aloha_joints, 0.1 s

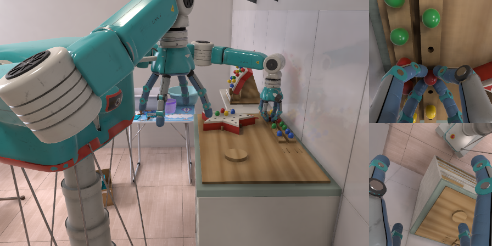R joints 87 46 -47 106 103 -113 -7, 394 -145 247, 0 0 -100, 1 100 0, 126, tips 0 -73 123, 72 0 123, 0 72 123, -72 0 123. L joints 68 60 -65 60 -92 86 -104, 561 455 36, 0 0 -100, -45 -89 0, 16, tips 0 14 123, 15 0 123, 0 -15 123, -15 0 123. Torso joints 485. Base. Camera 603 -685 436, -31 88 -36, 95 32 -2
[1.192, 1.054, -1.139, 1.041, -1.600, 1.495, -1.823, 0.13, 0.000, 0.014, 0.123, 0.015, 0.000, 0.123, 0.000, -0.015, 0.123, -0.015, 0.000, 0.123, 1.519, 0.799, -0.820, 1.857, 1.799, -1.978, -0.130, 1.00, 0.000, -0.073, 0.123, 0.072, 0.000, 0.123, 0.000, 0.072, 0.123, -0.072, 0.000, 0.123, 0.485, 0.000, 0.000, 0.000]

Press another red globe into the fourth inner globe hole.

[1.196, 1.059, -1.137, 1.048, -1.598, 1.501, -1.821, 0.00, 0.000, 0.005, 0.118, 0.002, 0.000, 0.117, 0.000, -0.002, 0.117, -0.002, 0.000, 0.116, 1.519, 0.799, -0.820, 1.858, 1.799, -1.978, -0.130, 1.00, 0.000, -0.073, 0.123, 0.072, 0.000, 0.123, 0.000, 0.072, 0.123, -0.072, 0.000, 0.123, 0.485, 0.000, 0.000, 0.000]
